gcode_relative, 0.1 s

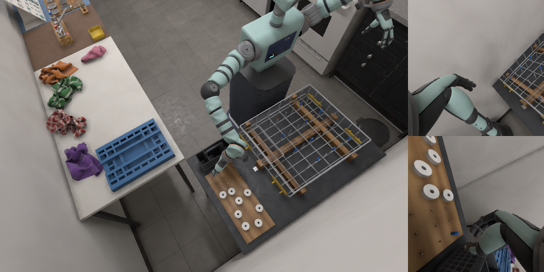R 432 -643 963, -33 -10 -94, 31 -95 -1, 20, tips 13 23 104, 20 55 105, 5 55 105. L 437 150 1366, 0 0 -100, -100 0 0, 81, tips 13 10 103, 18 -89 104, 3 -90 105. Base. Camera 773 -806 2101, -42 16 -89, 52 85 -10

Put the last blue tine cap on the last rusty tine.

T1 G91 G1 X-0.8 Y-5.2 Z-11.6 A0.0 B0.0 C-0.4 S20.0
